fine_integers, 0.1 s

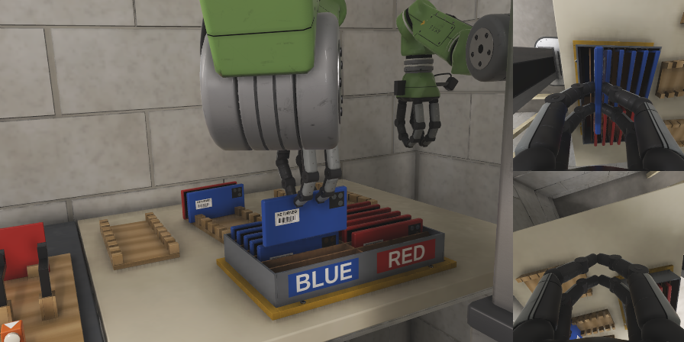R 472 -333 171, 0 0 -100, -98 22 0, 0, tips 18 -7 144, 18 4 144, -18 5 144, -18 -6 143. L 284 62 151, 8 0 -100, 100 0 8, 4, tips 18 10 146, 18 -10 146, -18 -10 146, -18 10 146. Base. Camera -270 391 317, 89 -40 -20, -42 -91 -4
47210,-33344,17121,19630,-24522,-46,0,1845,-743,14377,1842,396,14419,-1842,543,14360,-1842,-601,14325,28421,6194,15090,21833,21784,885,402,1830,952,14619,1842,-1050,14621,-1842,-1000,14640,-1842,1009,14604,0,0,0

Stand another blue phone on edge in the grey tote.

47212,-33346,17121,19635,-24530,-46,0,1845,557,13677,1842,-1404,13319,-1842,-1257,13260,-1842,1199,13325,28436,6056,14046,21832,21782,888,0,1829,-1251,13376,1842,2130,12742,-1842,2183,12693,-1842,-2031,12765,5,3,0
